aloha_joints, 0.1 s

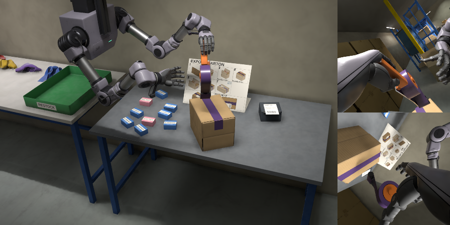R joints 31 1 106 58 -82 -135, 648 -100 1183, 91 39 -13, -41 87 -27, 96, tips 15 -31 111, 28 124 111, 5 126 112, -18 126 109, -44 119 89. L joints 55 -1 84 59 -83 -35, 687 61 1280, 29 -56 -78, -38 68 -63, 16, tips 15 -35 124, 22 -65 125, 5 -66 125, -12 -60 122, -31 -61 109. Torso joints 541. Base. Camera 1409 -1553 2043, -43 73 -54, 88 47 -7
[0.953, -0.015, 1.469, 1.025, -1.448, -0.604, 0.17, 0.015, -0.035, 0.124, 0.022, -0.065, 0.125, 0.005, -0.066, 0.125, -0.012, -0.060, 0.122, -0.031, -0.061, 0.109, 0.534, 0.017, 1.854, 1.018, -1.425, -2.350, 1.00, 0.015, -0.031, 0.111, 0.028, 0.124, 0.111, 0.005, 0.126, 0.112, -0.018, 0.126, 0.109, -0.044, 0.119, 0.089, 0.541, 0.000, 0.000, 0.000]

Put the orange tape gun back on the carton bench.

[0.988, -0.057, 1.420, 1.015, -1.448, -0.632, 0.01, 0.022, -0.069, 0.107, 0.020, -0.046, 0.118, 0.005, -0.055, 0.121, -0.012, -0.060, 0.122, -0.031, -0.061, 0.109, 0.531, 0.014, 1.880, 1.034, -1.407, -2.481, 1.00, 0.015, -0.031, 0.111, 0.028, 0.124, 0.111, 0.005, 0.125, 0.112, -0.018, 0.126, 0.109, -0.044, 0.119, 0.090, 0.541, 0.000, 0.000, 0.000]
